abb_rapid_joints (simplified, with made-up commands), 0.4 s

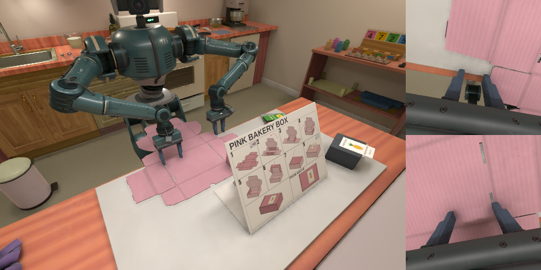R joints 88 29 -116 109 -114 65 90, 424 -98 829, 21 0 -98, -3 -100 0, 70. L joints 83 51 -112 122 -119 68 78, 375 194 823, 16 1 -99, -2 -100 -1, 34. Torso joints 400. Base. Camera 1007 -311 1426, -66 42 -61, 55 84 -1
T_ROB_R: MoveAbsJ [88.5,29.1,-116.0,109.3,-114.1,64.6,90.2], v10, fine, tool0;
T_ROB_R: g_MoveTo 70.0;
T_ROB_L: MoveAbsJ [82.6,50.8,-112.3,121.8,-119.1,67.6,78.1], v10, fine, tool0;
T_ROB_L: g_MoveTo 33.5;
Set_torso [400.3];
Set_base [0.0,0.0,0.0];

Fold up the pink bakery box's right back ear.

T_ROB_R: MoveAbsJ [87.6,29.3,-116.4,108.6,-114.5,63.4,89.8], v20, fine, tool0;
T_ROB_R: g_MoveTo 69.8;
T_ROB_L: MoveAbsJ [83.9,49.4,-110.5,122.7,-116.3,69.6,78.6], v40, fine, tool0;
T_ROB_L: g_MoveTo 34.3;
Set_torso [398.5];
Set_base [0.2,-0.1,0.0];
